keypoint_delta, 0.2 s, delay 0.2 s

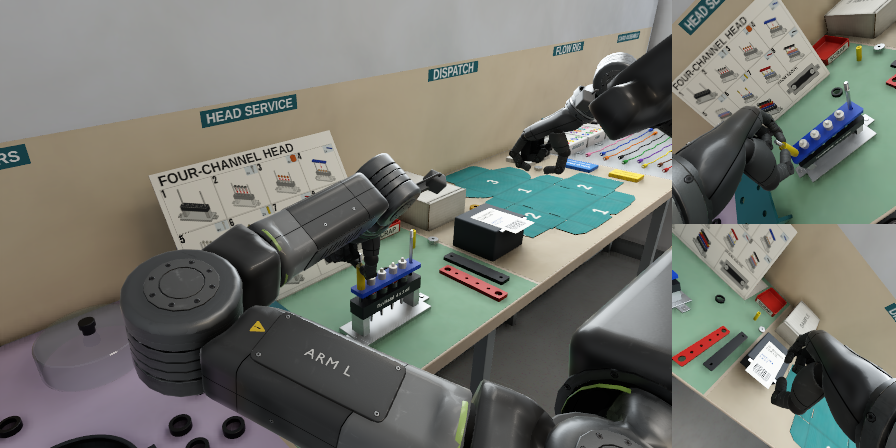R 393 340 926, 0 100 0, -77 0 64, 13, tips 17 27 106, 18 67 108, 6 43 74, -10 40 66, -21 39 59. L 22 413 685, 5 100 8, 51 4 -86, 3, tips 17 -33 107, 18 -57 108, 6 -45 63, -10 -43 56, -22 -42 51. Base. Camera 1390, -2 43 90, 100 4 0

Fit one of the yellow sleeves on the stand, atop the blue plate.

R432533526497500492492499500t500499500i500501500m500501500r500500500l500500499 L500491500502501496497501503t500503500i500497500m500500500r500500501l501501501 B500500500
